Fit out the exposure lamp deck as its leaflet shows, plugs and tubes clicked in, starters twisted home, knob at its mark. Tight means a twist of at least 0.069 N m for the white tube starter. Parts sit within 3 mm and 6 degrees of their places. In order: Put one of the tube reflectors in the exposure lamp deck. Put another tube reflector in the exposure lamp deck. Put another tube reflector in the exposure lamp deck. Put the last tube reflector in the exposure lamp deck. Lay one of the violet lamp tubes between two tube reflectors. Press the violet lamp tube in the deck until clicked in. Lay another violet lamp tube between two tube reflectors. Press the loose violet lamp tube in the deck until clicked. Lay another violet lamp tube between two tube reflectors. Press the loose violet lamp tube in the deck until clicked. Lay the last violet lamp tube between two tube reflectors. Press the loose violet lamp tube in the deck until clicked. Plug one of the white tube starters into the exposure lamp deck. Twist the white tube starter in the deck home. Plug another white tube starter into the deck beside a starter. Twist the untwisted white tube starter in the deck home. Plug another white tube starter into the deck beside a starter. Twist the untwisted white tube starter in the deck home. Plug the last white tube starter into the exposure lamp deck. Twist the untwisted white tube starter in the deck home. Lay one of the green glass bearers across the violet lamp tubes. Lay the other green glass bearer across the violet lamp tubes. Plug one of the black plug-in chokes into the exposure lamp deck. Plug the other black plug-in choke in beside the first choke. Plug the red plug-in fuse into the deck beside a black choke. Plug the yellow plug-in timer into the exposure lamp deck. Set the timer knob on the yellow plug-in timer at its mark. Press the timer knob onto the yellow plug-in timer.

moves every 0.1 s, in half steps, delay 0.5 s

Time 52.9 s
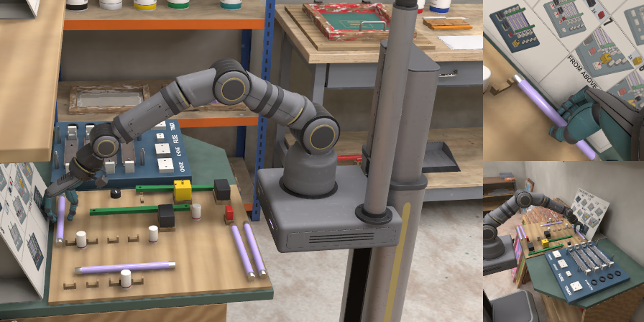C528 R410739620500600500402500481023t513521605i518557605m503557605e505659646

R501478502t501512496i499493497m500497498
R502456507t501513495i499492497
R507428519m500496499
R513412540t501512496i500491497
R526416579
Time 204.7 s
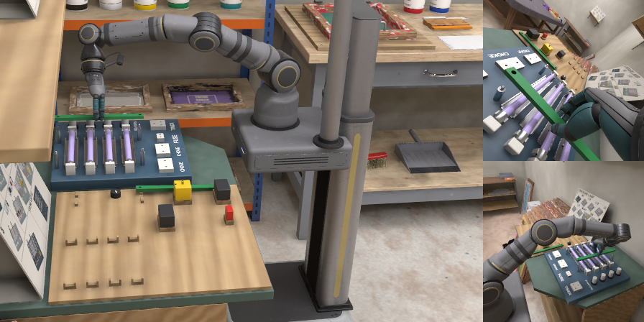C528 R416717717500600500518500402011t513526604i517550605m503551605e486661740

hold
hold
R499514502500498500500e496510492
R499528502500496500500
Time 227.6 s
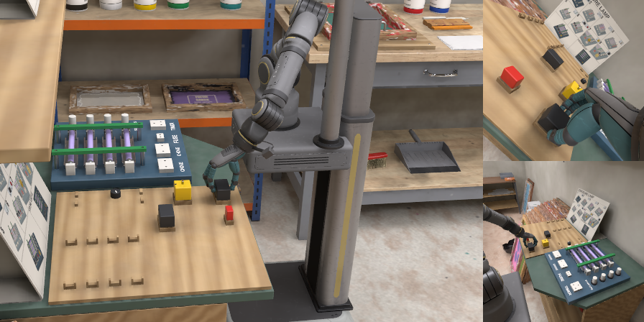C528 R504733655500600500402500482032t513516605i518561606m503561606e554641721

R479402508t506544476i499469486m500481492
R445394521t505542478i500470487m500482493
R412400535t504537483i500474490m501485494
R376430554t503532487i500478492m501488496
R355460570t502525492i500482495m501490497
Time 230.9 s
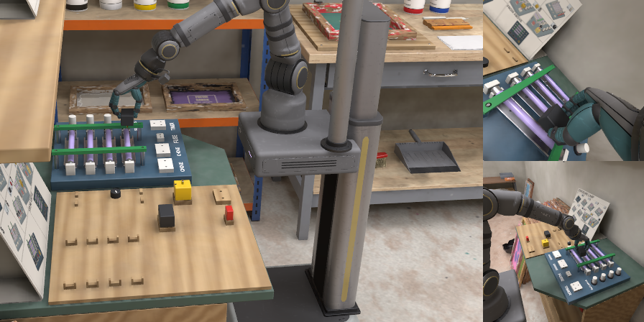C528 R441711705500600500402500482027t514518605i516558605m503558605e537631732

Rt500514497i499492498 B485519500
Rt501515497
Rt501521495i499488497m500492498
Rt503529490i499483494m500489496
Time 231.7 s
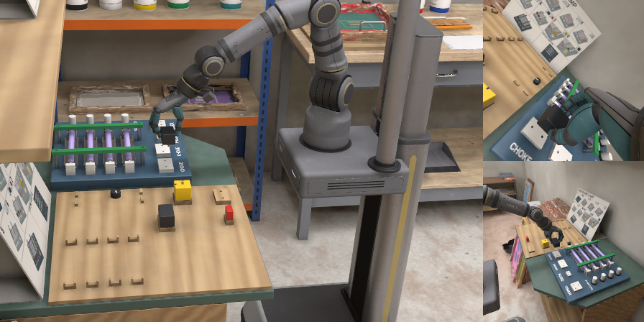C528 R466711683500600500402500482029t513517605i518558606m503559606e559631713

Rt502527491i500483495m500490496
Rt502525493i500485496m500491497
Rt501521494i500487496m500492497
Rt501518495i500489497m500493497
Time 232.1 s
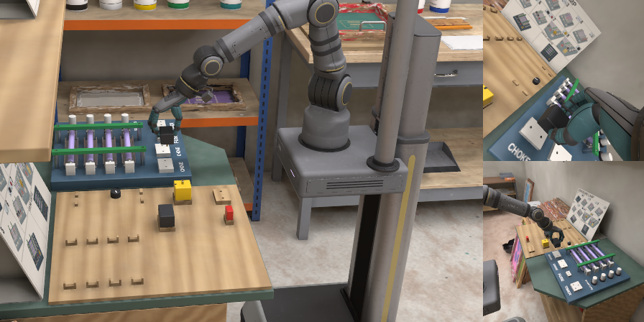C528 R466711683500600500402500482028t513518605i517558605m503558606e559631713

Rt501516497i500490498m500493498
Rt501517496
R499504502t502525493i499485496m501491497
R497522503t503529490i499483494m501490496
R497540503t503528491
R495550503m500489496
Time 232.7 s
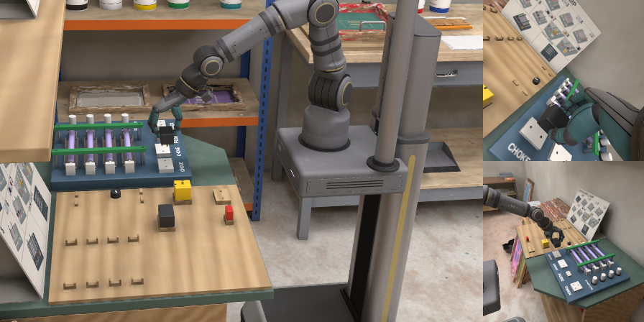C528 R466711683500600500402500482028t513517605i518558606m503559606e559631713

R497550503t503530490i498482494
R499544502
R499534502t503528491i499483495
R499520502t503526491i500484495m500490496
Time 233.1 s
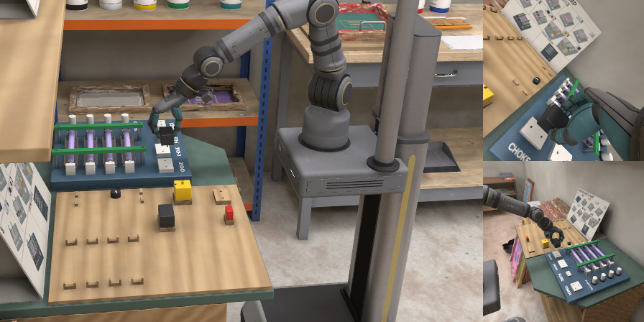C528 R466713683500600500402500482028t513517605i519558606m504559606e558632711

Rt503525493i499485496m500491497
Rt502524493i499486496
Rt502523493
Rt502522494i500487496m500492497
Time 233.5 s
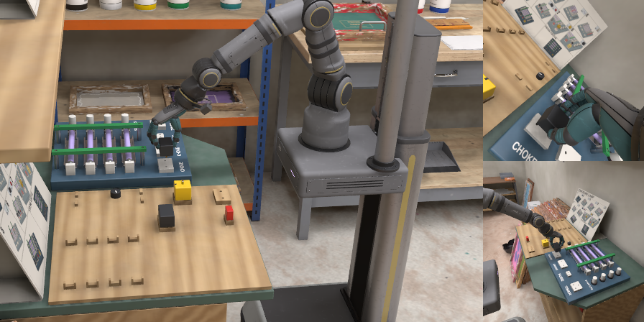C528 R465721683500600500402500482028t513517605i518558605m503558606e555634709

Rt502521494
Ri499487496
Rt502523493i499486496
Rt502529490i499482494m501490496
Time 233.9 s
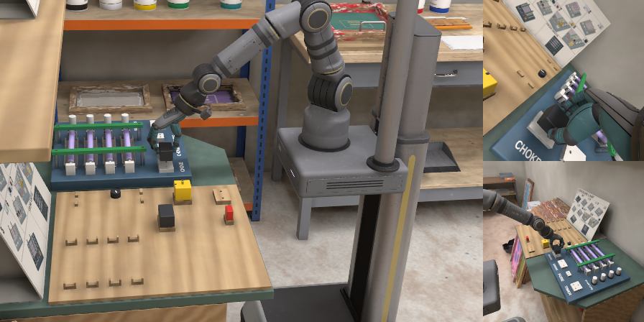C528 R465723683500600500402500482028t513517605i518558606m503559606e554634709

Rt503532488i499480493m501488495
hold
hold
R500504500504498501500t502531489m500489496
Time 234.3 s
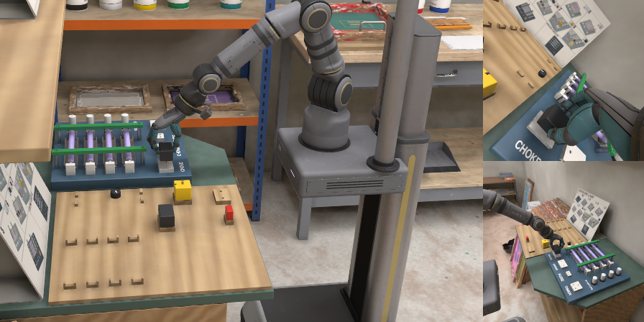C528 R465723683500600500402500482028t513517605i518558606m503559606e554634709

R499512497510494503500t502528490i499482494
R499518497510494503500t501526492i499484495m501490497
R499518497t501523493i499486496m501491497
R500512500t501521494i500487496m501492497
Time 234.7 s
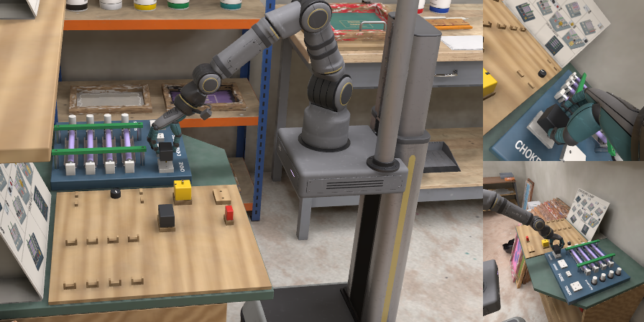C528 R465723683500600500402500482028t514518605i518558605m503558605e554634709

Rt501519495i500488497
Rt501520495
Rt501523493i499486496
Rt502530490i499482494m500489496
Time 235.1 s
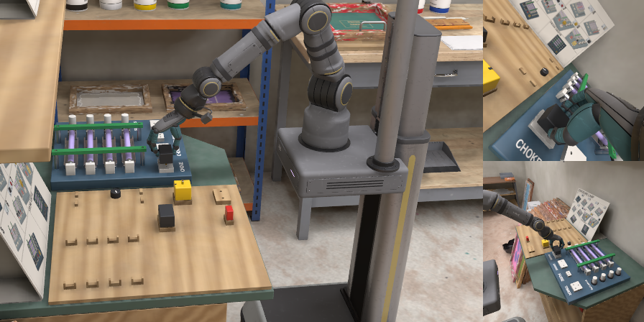C528 R465725683499600505402500480028t513518605i518558606m503559606e554635706

Rt503534486i499478492m500488495
Rt503538484i499476491m500486495
hold
Rt503537485
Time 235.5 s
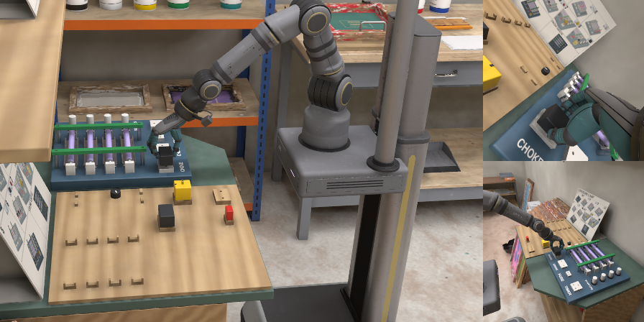C528 R465726683498600505402499480028t513517605i518558606m503558605e553635706

Rt503534487i500478492m501487495
R499504502t502527491i500483494m501490496
R499514502t501522494i500486496m501492497
R499524502t500519495i499488497m501493498
R499532502t500518496i500489498
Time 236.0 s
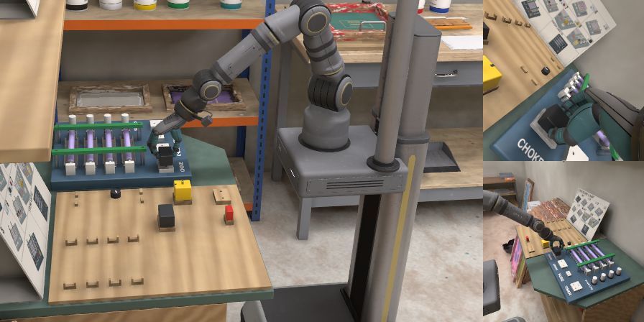C528 R465726683499600505402500479027t513518605i517558605m502558606e553635706

R499536502t500519495i500489497
R499532504t501527492i499484495m500491497
R501524503t504537485i499477491m500487495
R499514502t505544479i498472488m501484494
R499506502t506546476i498470486
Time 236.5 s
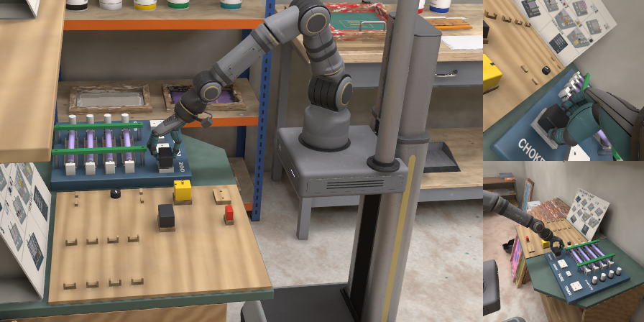C528 R465727683498600505402499480028t513517605i518558605m503558605e553635706

R500504500m501484494
Rt505544478i497472487
Rt504540482i498475490m500486495
Rt503533487i499479492m500488496
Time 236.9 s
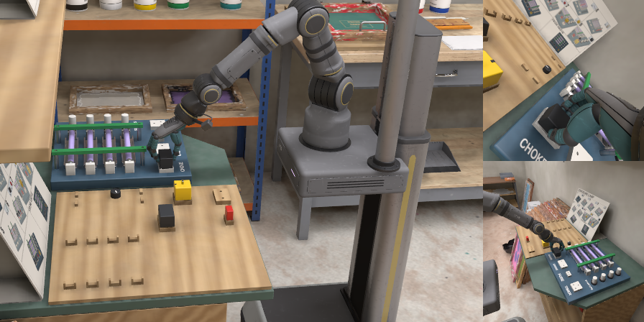C528 R465729683498600504402499480027t513517604i520557605m503557605e552636705

Rt502528491i497483495m500490497
Rt500523494i495487496m500492498
R500502500t500519495i498489497m500494498
R500496500t500516496i499490497
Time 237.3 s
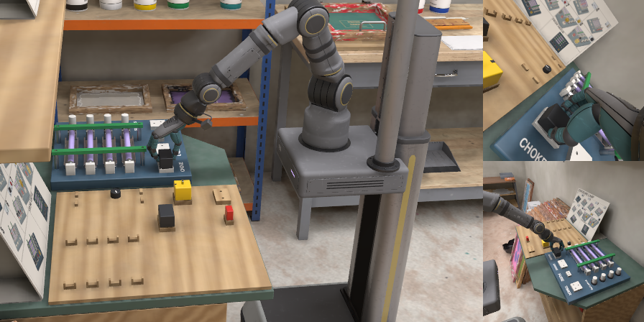C528 R465729683498600505402499480027t513518604i519557605m504558605e552636705

R499494502m500494498
R500490500t501524494i499485496m500492498
Rt503535487i499478492m500487495
Rt505543479i499471487m501484493
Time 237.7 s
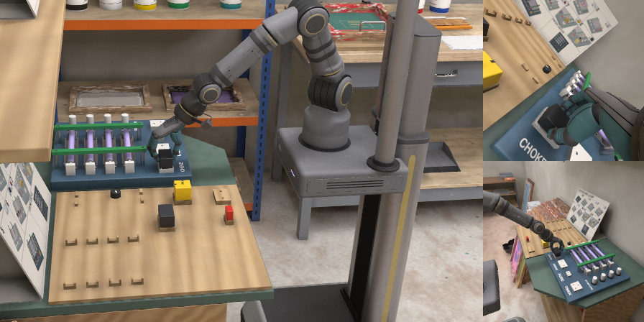C528 R465729683498600505402499480028t513517605i518558605m504558605e552636705

R499492502t504541480i498472488
Rt504540482i499473489m501485494
Rt503536485i499476491
Rt502531489i498480493m500488496
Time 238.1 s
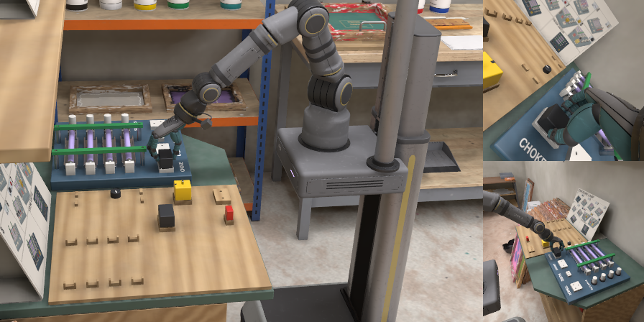C528 R465728683499600505402500479028t513517605i518558605m503558606e552636705

Rt501525492i499484495m500491496
Rt500519495i498488497m500492498
R500494500t500512497i499493498m500495498
R500496500t500503500i500498500m500499500
R500490500t501500500i501500500m500501500
R501468498t500499500i501501500m500501500
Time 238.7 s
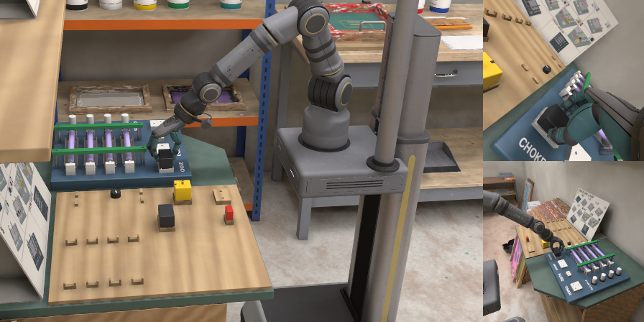C528 R465728683499600505402500480028t513517605i518558606m503558606e553636705

R503452484i501502500m500502500
R506456445t500499500i500502500m500503500
R511472403499500497500t500495499i500506499m500506499
R514488366t500497499i499505499m500504499
R518496347496500499500i499503500
R519498343496502499500t499501500
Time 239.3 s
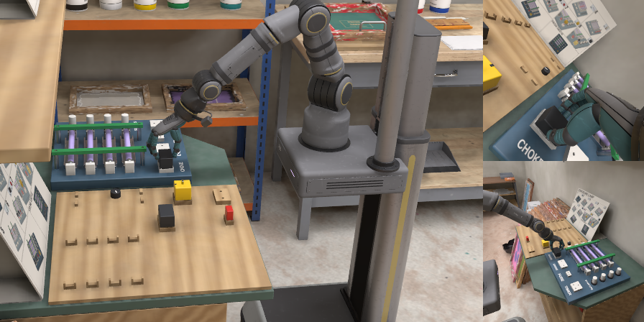C528 R465724682498600505402499479032t513515605i519560606m503560606e554635706

R518500347i499500500
R517500357496502499500
R515500369494500500500t500501500
R515500385
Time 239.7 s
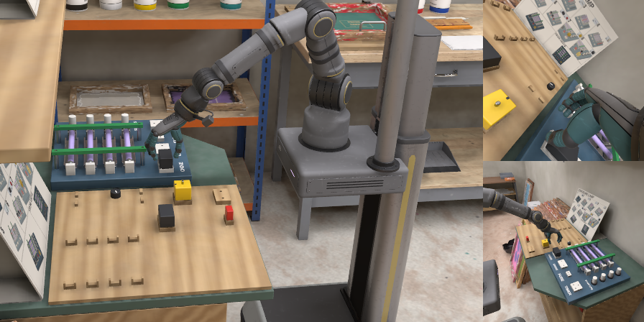C528 R467721667499600504402500480040t513512604i519565605m503565605e556636701

R512500399496500501500
R510500413
R507502429
R506510454498500499500
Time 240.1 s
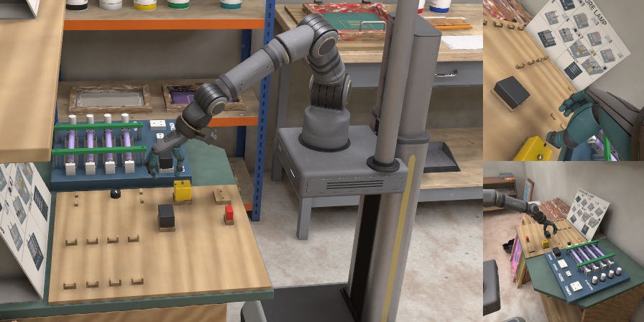C528 R470721640500600502402500481039t513513604i518565605m503565605e557645687

R501516475
R500514492
hold
hold
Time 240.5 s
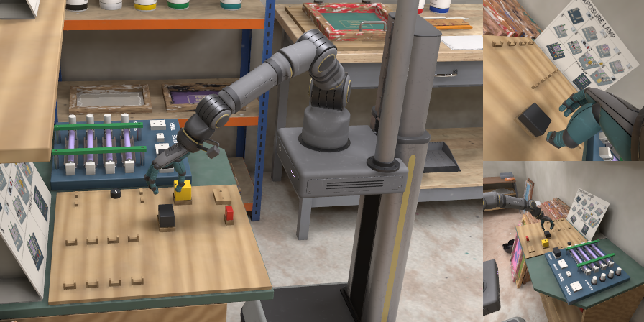C528 R472721624500600501402500481039t513513604i518565605m503565605e556653680

R499500502
hold
hold
hold
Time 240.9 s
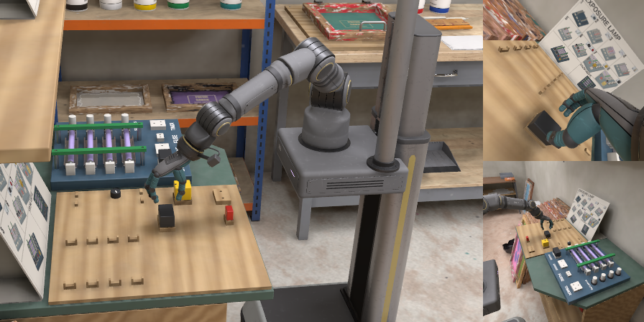C528 R472723621500600500402500481039t513513604i518565605m503565605e555655678

R497514501500502500500t500498500i500502500m500503500
R496530501
R496544501i500502500m500502500
R497546501500502500500
R499540502
R499530502
R499518502
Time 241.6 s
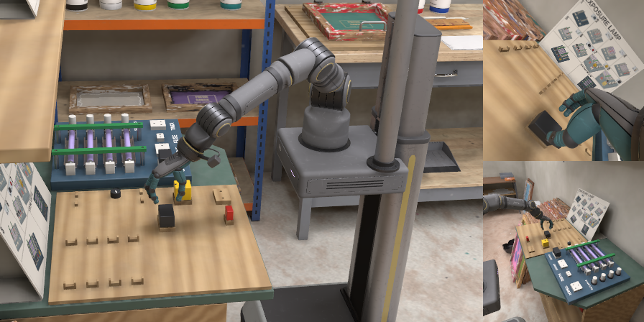C528 R472724621500600500402500481040t513513604i518566605m503566605e555655678

hold
hold
hold
hold
